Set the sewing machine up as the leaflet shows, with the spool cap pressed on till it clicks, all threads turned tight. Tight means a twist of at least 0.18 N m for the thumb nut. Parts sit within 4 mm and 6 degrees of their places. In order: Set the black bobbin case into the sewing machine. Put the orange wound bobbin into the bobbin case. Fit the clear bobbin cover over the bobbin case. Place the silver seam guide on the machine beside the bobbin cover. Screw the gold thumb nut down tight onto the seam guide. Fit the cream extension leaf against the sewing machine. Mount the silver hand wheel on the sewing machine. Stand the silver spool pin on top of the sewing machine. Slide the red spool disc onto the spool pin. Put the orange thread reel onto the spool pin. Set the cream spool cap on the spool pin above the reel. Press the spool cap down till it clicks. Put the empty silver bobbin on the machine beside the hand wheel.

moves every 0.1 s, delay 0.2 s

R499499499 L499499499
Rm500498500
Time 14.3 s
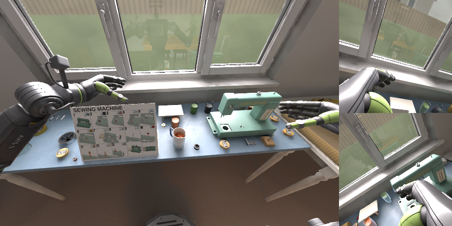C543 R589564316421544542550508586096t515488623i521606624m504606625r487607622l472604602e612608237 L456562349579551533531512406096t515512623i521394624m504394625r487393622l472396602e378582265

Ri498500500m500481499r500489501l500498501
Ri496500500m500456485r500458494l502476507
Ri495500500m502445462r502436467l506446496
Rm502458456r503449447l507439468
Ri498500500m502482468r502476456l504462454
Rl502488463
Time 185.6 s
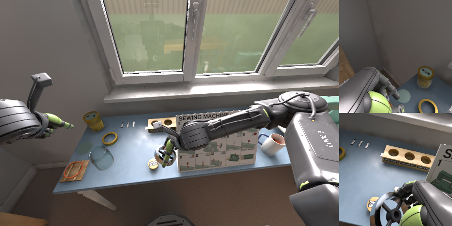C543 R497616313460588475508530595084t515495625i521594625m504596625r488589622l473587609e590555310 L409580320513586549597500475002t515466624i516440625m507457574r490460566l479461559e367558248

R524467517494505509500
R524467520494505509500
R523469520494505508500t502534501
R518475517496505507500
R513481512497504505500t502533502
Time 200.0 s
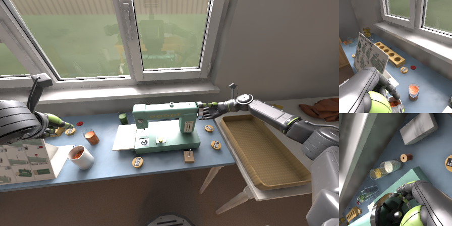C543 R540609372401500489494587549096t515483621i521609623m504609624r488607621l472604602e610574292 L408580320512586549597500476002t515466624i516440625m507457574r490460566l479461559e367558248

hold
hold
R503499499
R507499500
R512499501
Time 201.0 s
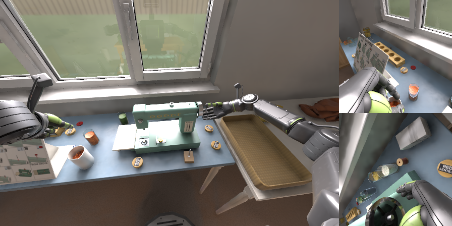C543 R548609373401500489494587549096t515486622i521608623m504608624r488609621l472606601e610574291 L408580320512586549597500475002t515466624i516440625m507457574r490460566l479461559e367558248

hold
hold
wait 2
Rm500493501r500498500
Rt500501501i498499501m500467496r500478502l501493504
Ri496498501m501445476r501445487l503464507
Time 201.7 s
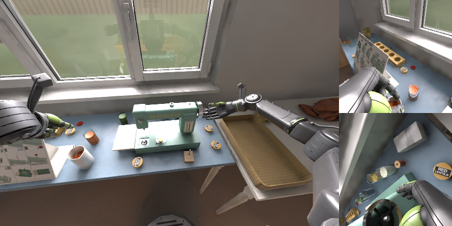C543 R551609373401500489494587549096t515486622i521608623m504608624r488609621l472606601e610574291 L408580320512586549597500476002t515466624i516440625m507457574r490460566l479461559e367558248

Rt500502501i495498501m502447459r502438462l507438487
Rm502469457r502457447l506443459
Rr502485459l506471454
Rr501498481l502494473
Rm500500496l500500493
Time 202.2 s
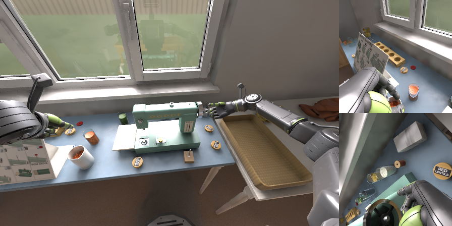C543 R551609373401500489494587549072t515488623i516605624m506544581r490540577l479539578e610574291 L408580320512586549597500476002t515466624i516440625m507457574r490460566l479461559e367558248

Rr500500498l500500498
Rl500500498
hold
hold
Rl500501499
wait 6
R500499498500499500500t500502501i500499501
R498502489502497499500t500516501i500488501
R495505479505495497500t500513501
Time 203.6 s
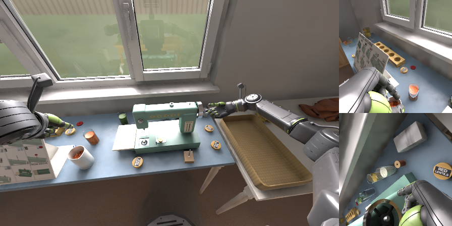C543 R551609373401500488494587549071t515488623i515604624m506544574r490540566l479539560e610574291 L408580320512586549597500476002t515466624i516440625m507457574r490460566l479461559e367558248

R493508470507494495500t500512500i499487500e515495483
R492509465508493494500t500505499i499488500
R491510464508491493500t500504498i500488500
R491510465508491493500t500511500i500488500
R491509468509491493500t500512500i500488500
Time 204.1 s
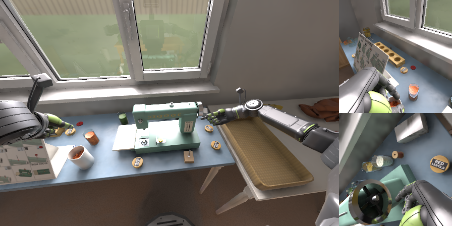C543 R547614359403509478495582557046t515503624i515585625m506544574r490540566l479539560e616572284 L408580320512586549597500475002t515466624i516440625m507457574r490460566l479461559e367558248

R491509472510490493500t500512500i500488500
R492508476511490493500t500510500i500489500
R492507478511490493500t500509500i500494500
R492506482512489493500t500509500i500496500
R492506486513489493500t500502499i500495499l500500499
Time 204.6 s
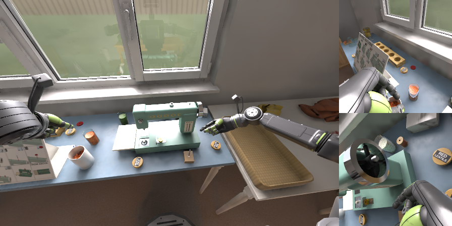C543 R543620343411527464493571570021t515519624i515568626m506544574r490540566l479539560e621571277 L408580320512586549597500476002t515466624i516440625m507457574r490460566l479461559e367558248

R492505489513488493500t501514496i502482494m500500498r500500498l500500498
R492504492514488493500t500504499i500496499m501500500r499500500l500500499
R493503495515488493500t501516496i502488496m500500498r500500499l500500499
R493503495515488493500t499497502i498510503m500500501r500500501l500500501
R493503496515488494500t500503500i500499500m499500500r501500500l501500500e498497505
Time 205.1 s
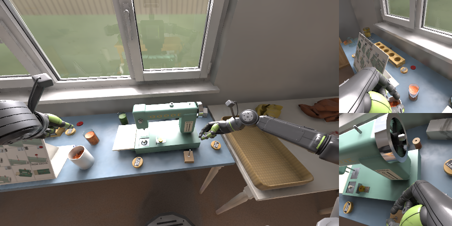C543 R539625337425548455484553583004t515531622i516556623m506544573r490540565l478539559e622571276 L408580320512586549597500476002t515466624i516440625m507457574r490460566l479461559e367558248

R492503496515488494500t499493503i498511503m500500502r500500501l501500501
R492503496515488493500m500500501
R492503496515487493500t500496501
R493503496514487493500
R493503496515488493500i500501500
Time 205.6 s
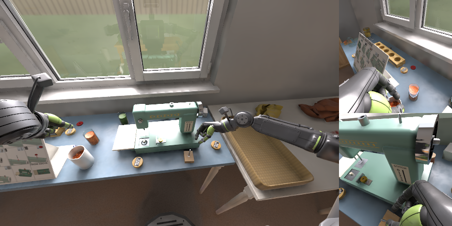C543 R536628335443570456468531590009t515530624i515564625m506544575r490540566l479539560e621570278 L408580320512586549597500476002t515466624i516440625m507457574r490460566l479461559e367558248

R493504495515488493500
R493504495515488493500
R492504495515488493500
R493504495514488494500
R494503495512490495500
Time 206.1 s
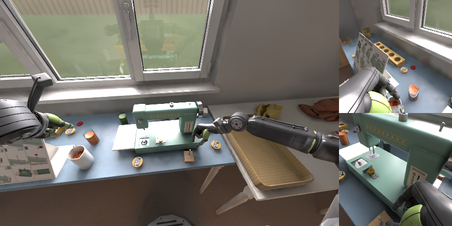C543 R533631334464587467450511586010t515529624i515565625m506544575r490540566l479539560e619570280 L408580320512586549597500476002t515466624i516440625m507457574r490460566l479461559e367558248

R496502496509492496500
R498501497505496498500
hold
hold
hold
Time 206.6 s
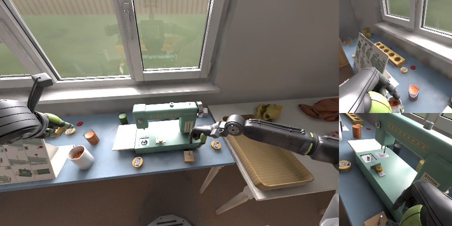C543 R531633333474594478438502578010t515529624i515565625m506544575r490540566l479539560e619571281 L408580320512586549597500476002t515466624i516440625m507457574r490460566l479461559e367558248

hold
hold
R501499500
hold
R501499499
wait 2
R497508496
R495517494
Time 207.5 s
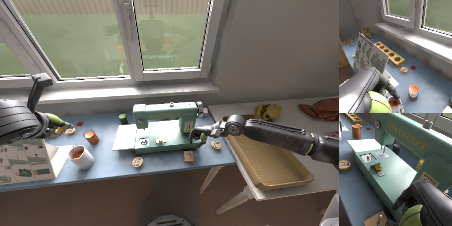C543 R531633333474594478438502579010t515529624i515565625m506544575r490540566l479539560e619571281 L408580320512586549597500476002t515466624i516440625m507457574r490460566l479461559e367558248

R494521493
R494520494
R494518495
R496515495
R498508497
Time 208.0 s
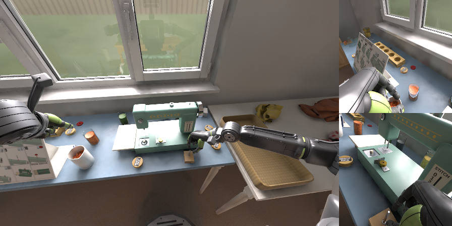C543 R529641330474594477438502578010t515529624i515565625m506544575r490540566l479539560e617575282 L408580320512586549597500476002t515466624i516440625m507457574r490460566l479461559e367558248

hold
R500499499
hold
hold
hold
R500499499
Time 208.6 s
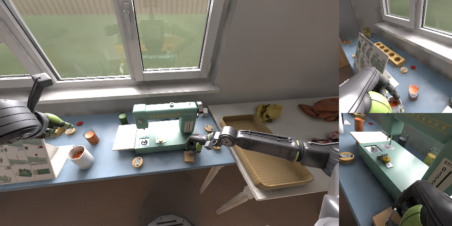C543 R527646329474594478438502578010t515529624i515565625m506544575r490540566l479539560e616577282 L408580320512586549597500476002t515466624i516440625m507457574r490460566l479461559e367558248

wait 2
Rt500504500i500496500
hold
Rt500504500i500496500
Rt500504500i501495500
hold
Rt500504500i501495500
Rt500504500i500495500
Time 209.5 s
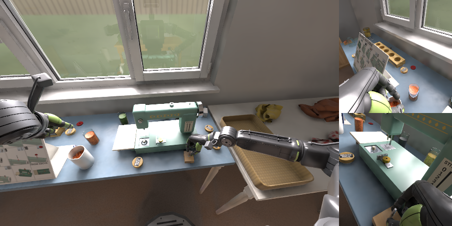C543 R527646329474594478438502578003t515534624i516560625m506544574r490540566l479539560e616577282 L408580320512586549597500476002t515466624i516440625m507457574r490460566l479461559e367558248

Rt500504500i500495500
Rt500500499i500499500
Rt500504498i501495498m500500498r500500499l500500499
Rt500505498i501495497m500500497r500500497l500500497
Rt501506499i501494498m500500497
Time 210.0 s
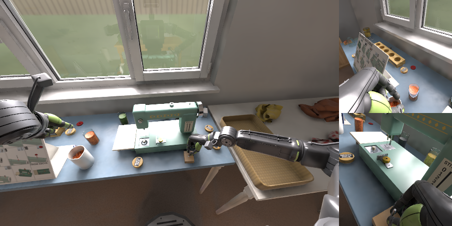C543 R527646329474594478438502578000t515537625i516555626m506544574r490540566l479539560e616577282 L408580320512586549597500476002t515466624i516440625m507457574r490460566l479461559e367558248

Ri501495499m500500497r500500497
Rm500500497r500500497l500500498
Rm500500497l501501498
Rm500500497r500501498
Rm500500497r500501498l500501498
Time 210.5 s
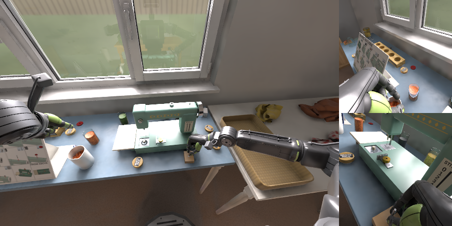C543 R527646329474594478438502578000t515538624i517555626m506544570r490540562l479539556e616577282 L408580320512586549597500476002t515466624i516440625m507457574r490460566l479461559e367558248

hold
hold
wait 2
R500492499
R500485499
R500482500
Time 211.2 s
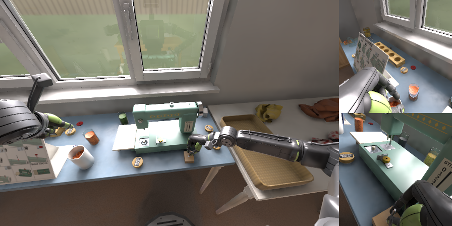C543 R527645329474594478438502578000t515537624i517554626m506544566r490541559l479540554e616577282 L408580320512586549597500476002t515466624i516440625m507457574r490460566l479461559e367558248

R500481499
R499477500e502490501
R498471503e501488503
R493463510e497488509
R487456517e492487516
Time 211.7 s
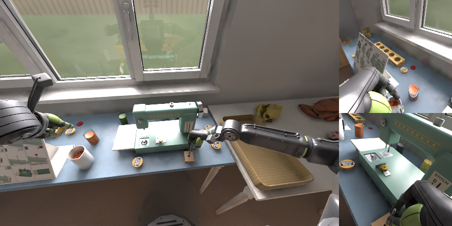C543 R527635330474594478438502579000t515537624i517555626m506544566r490541559l479540554e618573282 L408580320512586549597500476002t515466624i516440625m507457574r490460566l479461559e367558248

R484451521
R484449523500501500500
R483448523
R483448523500501500500
R484449523
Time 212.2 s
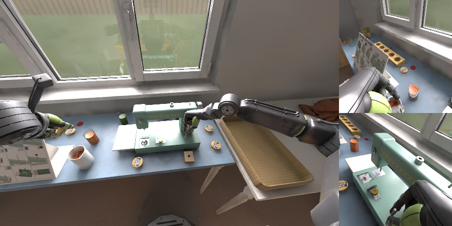C543 R520610341474594478439502579000t515538624i517555626m506544566r490541559l479540554e613566290 L409580320513586549597500476002t515466624i516440625m507457574r490460566l479461559e367558248

R484449523500501500500
R485454526
R486460530501501500500e472480521 Le500499500
R489471534e472483518 Le500500500
R492482534501501500500
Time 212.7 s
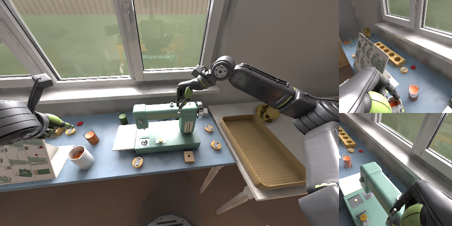C543 R511584356474594478440502580000t515538624i517555626m506544566r490541559l479540554e601558303 L409580320512586549597500476002t515466624i516440625m507457574r490460566l479461559e367558248

R496492529
R498496522
R500499512
hold
hold
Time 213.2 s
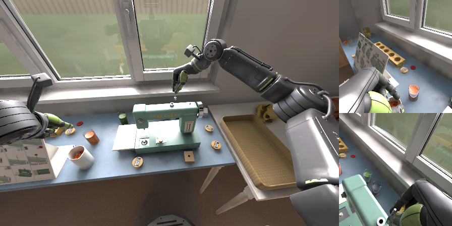C543 R507577371474594479441502581000t515538624i517555626m506544566r490541559l479540554e588552311 L409580319513586549597500476002t515466624i516440625m507457574r490460566l479461559e367558248

R501499498500501500500
hold
hold
R497500494500500501500
R494502490500500502500
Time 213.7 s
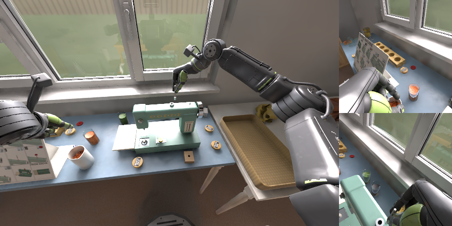C543 R507577372474594479442502581000t515538624i517555626m506544566r490541559l479540554e587552311 L409580319513586549597500476002t515466624i516440625m507457574r490460566l479461559e367558248

R494503490501500502500
R496503493
R498504497500500501500
R499505500
hold
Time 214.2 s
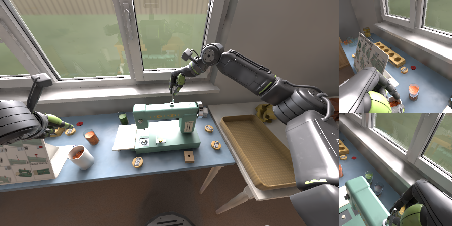C543 R504578368472594480442500581000t515538624i517555626m506544566r490541559l479540554e588553311 L409580319513586549597500476002t515466624i516440625m507457574r490460566l479461559e367558248

hold
hold
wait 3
R502499499
hold
R501499498
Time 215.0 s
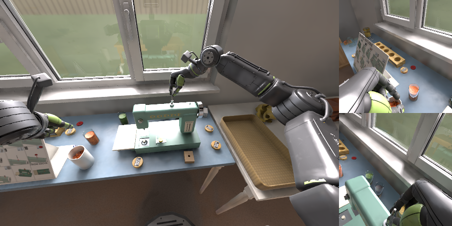C543 R504580369472594480442500581000t515538624i517555626m506544566r490541559l479540554e588554311 L409580319513586549597500475002t515466624i516440625m507457574r490460566l479461559e367558248

hold
hold
R501500500
R500502500t502505499i500495498r500501500
R500502500
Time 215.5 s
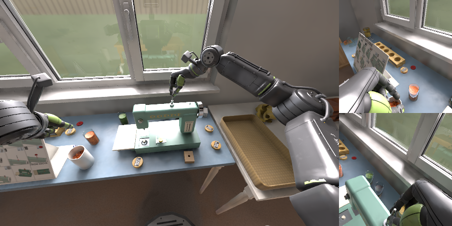C543 R504580368472594480442500581000t515538624i517555626m506544566r490541559l479540554e589554311 L409580319513586549597500476002t515466624i516440625m507457574r490460566l479461559e367558248

R500501500
R501501500
hold
R501500499
R500501499
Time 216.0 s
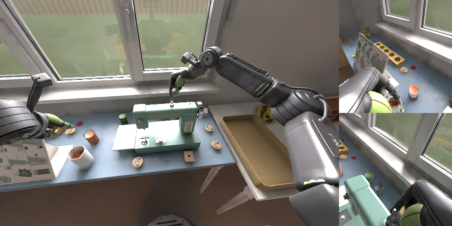C543 R504581369472594480442500581000t516537625i516554626m506544566r490542559l479540554e588555311 L409580319513586549597500476002t515466624i516440625m507457574r490460566l479461559e367558248

hold
R501501499
hold
hold
hold
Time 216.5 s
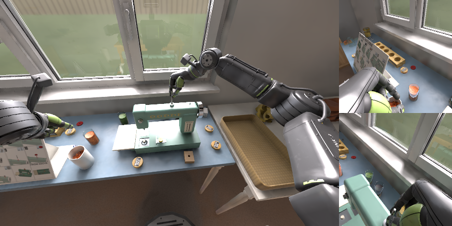C543 R504582369472594480442500581000t516537625i516554626m506544566r490542559l479540554e588556311 L409580319513586549597500476002t515466624i516440625m507457574r490460566l479461559e367558248

R501503499
R501506499t500506498
R501507499
R501505499
hold
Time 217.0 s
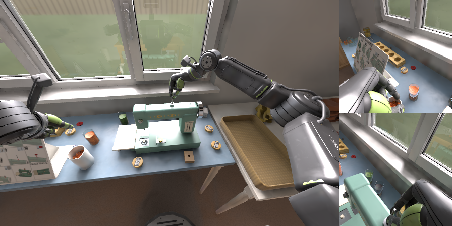C543 R504584369472594480442500581000t516537625i516554626m506544566r490542559l479540554e588556311 L409580319513586549597500476002t515466624i516440625m507457574r490460566l479461559e367558248

hold
Rt501504499i501496499
Rt500501500i500499500
Rt500499500i500501500
Rt500497500i500503500
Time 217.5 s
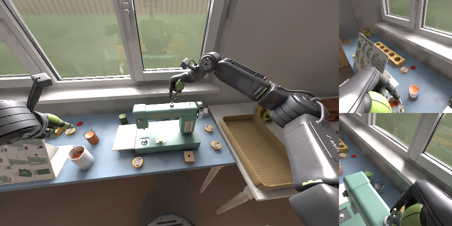C543 R504585369472594480442500581000t515538624i516555626m506544566r490542559l479540554e589557311 L409580319513586549597500476002t515466624i516440625m507457574r490460566l479461559e367558248

Rt500496500i499504500
hold
Ri499503500m500500502r500500502l500500502
Rr500498503l500499504
Rm500500502r500498504
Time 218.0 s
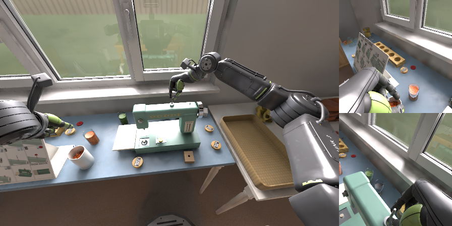C543 R504585369472594480442500581002t515534625i516558626m506544566r490542559l479540554e589557311 L409580319513586549597500476002t515466624i516440625m507457574r490460566l479461559e367558248

Rm500500502r500498503l501499503
Rm500500502r500500502l500500502
Rm500500502r500500502l500500502
Rm500500502
Rm500500502r500500502
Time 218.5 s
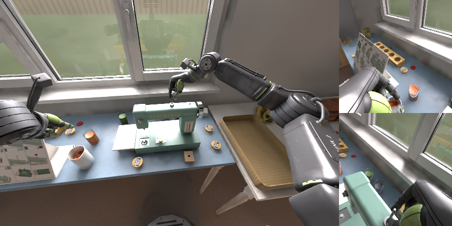C543 R504585369472594480442500581004t515533625i515560626m506544570r491540564l479539558e589557311 L409580319513586549597500475002t515466624i516440625m507457574r490460566l479461559e367558248

Rm500500502
R505497501m500500502
R509495505m500500502
R514491509
R516488510
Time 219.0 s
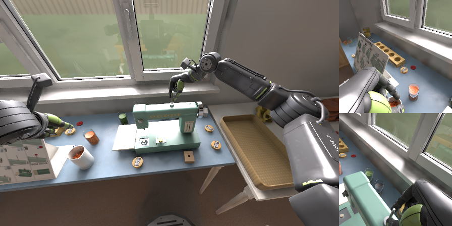C543 R504585369472594480442500581004t515533625i515560626m506544572r491540566l478539560e589557310 L409580319513586549597500476002t515466624i516440625m507457574r490460566l479461559e367558248

R517486511e500493500
R515488509e499491500
R509493505
hold
hold
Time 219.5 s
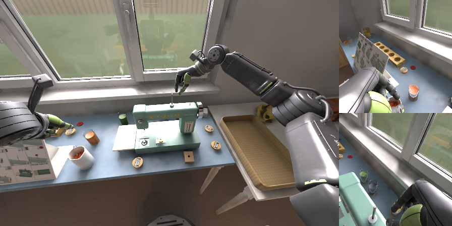C543 R512580375471594480442500581004t515533625i515560626m506544574r491540566l478539560e589555310 L409581319513586549597500475002t515466624i516440625m507457574r490460566l479461559e367558247

hold
hold
R501499499
hold
Ri500501500
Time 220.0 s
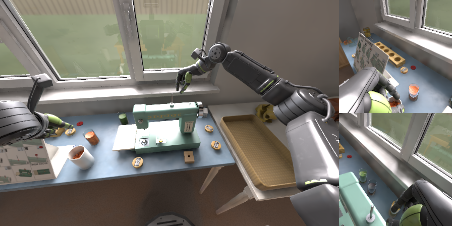C543 R513580376472594480442500581004t515533625i515560626m506544574r491540566l478539560e589554310 L409580319513586549597500476002t515466624i516440625m507457574r490460566l479461559e367558248

Rt499492502i499511502
Rt499477502i499526502
Rt500463500i499538499
Rt501463497i501534496
hold
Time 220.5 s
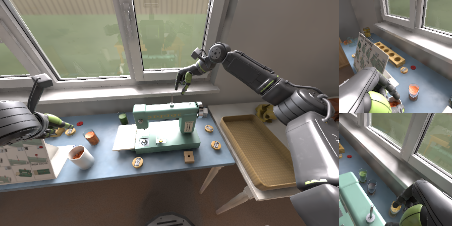C543 R513580376472594479442500581027t514519627i514578628m506544574r491540566l478539560e589554310 L409580319513586549597500476002t515466624i516440625m507457574r490460566l479461559e367558248

hold
hold
hold
R501498496502503497500t500513501i500491501
R502498492503507494500t500515501i500489502
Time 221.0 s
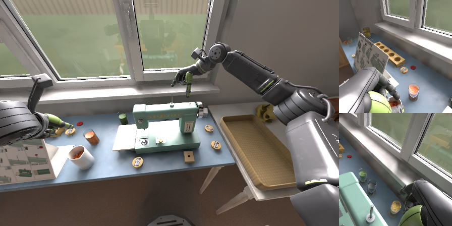C543 R513580376472594479442500581071t515489623i516605624m506544574r491540566l478539560e589554310 L409580319513586549597500476002t515466624i516440625m507457574r490460566l479461559e367558248

R502498489504510491500t500514499i500487501
R502498488505512490500t499509494i499487492
R502498490505511491500t500511486i499489489
R502498492503508493500t501510485i501490485
R501498496501504496500t501510497i501493498m500500499r500501499l501500499
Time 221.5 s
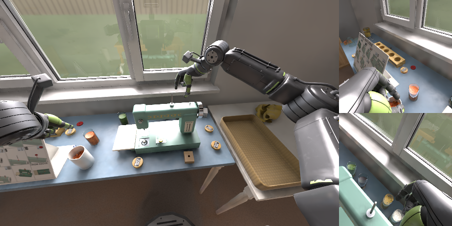C543 R514579372482598490456501590043t515507621i515586622m506544574r491540566l478539560e592550309 L409580319513586549597500476002t515466624i516440625m507457574r490460566l479461559e367558248

R501500498t499500498i500498495m500500501r499500500l501500500
Rt498500496i500499495
Rt500499493
Rt501500496
R501498499
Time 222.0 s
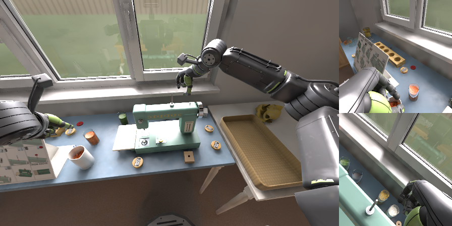C543 R514579371487599493461502592030t515516609i516578609m506544575r490540566l479539559e592548308 L409580320513586549597500476002t515466624i516440625m507457574r490460566l479461559e367558248

B501504500
B502509500
B502515500
R497499499501500500500 B503520500
B504525500
B505530500
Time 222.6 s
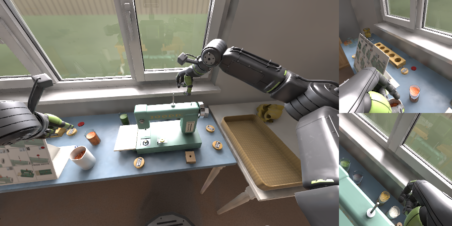C543 R514579371487599493461502592030t516516607i516578608m506544575r490540566l479539559e591548308 L408580320512586549597500476002t515466624i516440625m507457574r490460566l479461559e366558248

B506535499
B507539499
B508543500
B508548500
B509552500
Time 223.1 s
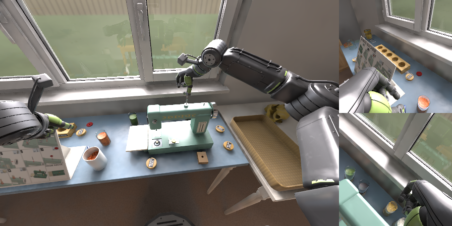C543 R514579371487599494461501592030t516516607i516578608m506544575r490540566l479539559e592548308 L408580320512586549597500476002t515466624i516440625m507457574r490460566l479461559e366558248

B509554499
B510557499
B510559500
B511561500
B511563499
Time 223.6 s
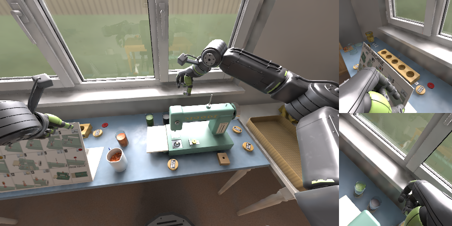C543 R514579371487599493461501592030t516516607i516578608m506544575r490540566l479539559e592548308 L409580320512586549597500476002t515466624i516440625m507457574r490460566l479461559e367558248

B511564499
B511564500
B511565500
B511565499
B511563499
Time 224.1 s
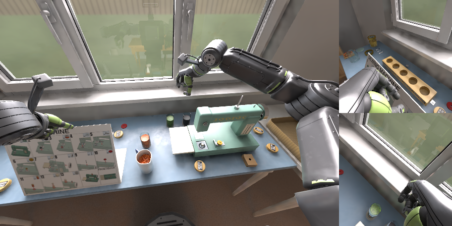C543 R515579371487599493461501592030t516516607i516578608m506544575r490540566l479539559e592548308 L409581320513586549597500476002t515466624i516440625m507457574r490460566l479461559e367558248

B511562500
B510561500
B510558499
B510556499
B509552500
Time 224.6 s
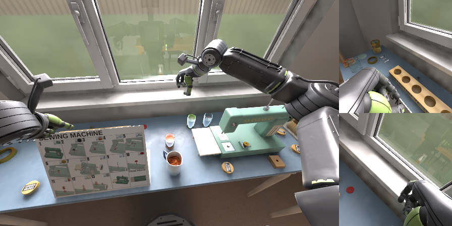C543 R515579371487599493461501592030t516516607i516578608m506544575r490540566l479539559e592548308 L409581319513586549597500476002t515466624i516440625m507457574r490460566l479461559e367558247

B508549500
B508545500
B507541499
B506537499
B505532500
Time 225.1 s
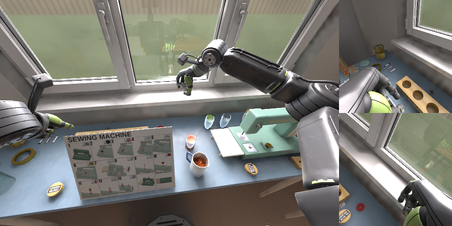C543 R515579371487599494461501592030t516516607i516578608m506544575r490540566l479539559e593548308 L409581319513586549597500476002t515466624i516440625m507457574r490460566l479461559e367558248

B505527500
B504522500
B503517500
B502512500
B501506500
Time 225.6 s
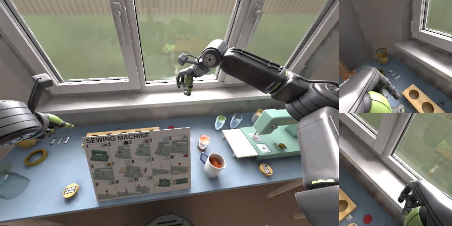C543 R515579371487599494461501592030t516516607i516578608m506544575r490540566l479539559e593548308 L409581319513586549597500475002t515466624i516440625m507457574r490460566l479461559e368558248

hold
hold
hold
hold
hold
